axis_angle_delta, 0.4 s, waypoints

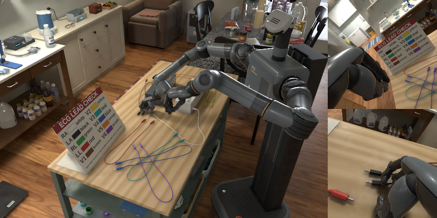R 623 -429 10, 20 25 -95, 59 -80 -9, 11, tips 17 27 108, 26 65 109, 6 44 75, -13 40 66. L 614 141 426, 16 -10 -98, -84 52 -19, 0, tips 16 -42 122, 24 -52 125, 6 -51 124, -13 -52 121. Base. Camera 905 1117 1129, -21 -80 -57, -97 25 0

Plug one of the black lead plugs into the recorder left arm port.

right position: 0.0 0.1 -0.8; rotation: 0.15 0.98 -0.12 0.7; gripper: 1.3; thumb: 0.0 0.0 0.0; index: 0.0 0.4 0.3; middle: 0.0 0.0 0.0; ring: 0.0 0.0 0.0
left position: 0.2 -0.1 -0.1; rotation: 0.44 0.90 -0.01 0.1; thumb: 0.0 0.0 0.0; index: 0.0 0.2 -0.1; middle: 0.0 0.0 -0.1; ring: 0.0 0.0 0.0
base: 0.0 0.0 0.0
